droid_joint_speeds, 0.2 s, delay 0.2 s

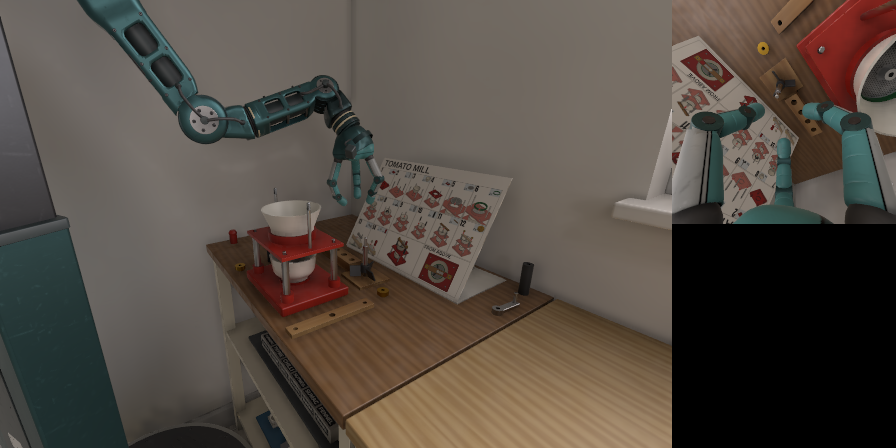R joints 39 24 84 -34 -81 -122, 418 -353 218, 6 -5 -100, 14 99 -4, 52, tips 0 -35 152, 29 17 152, -29 17 152. Torso joints 842. Base. Camera -310 -681 420, 84 44 -32, 46 -89 -1

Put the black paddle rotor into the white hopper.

[0.02, 0.06, -0.24, -0.02, 0.18, 0.15, 0.77, 0.000, 0.028, -0.010, -0.044, -0.027, -0.018, 0.040, -0.023, -0.018, 0.000, 0.000, 0.000, 0.00]
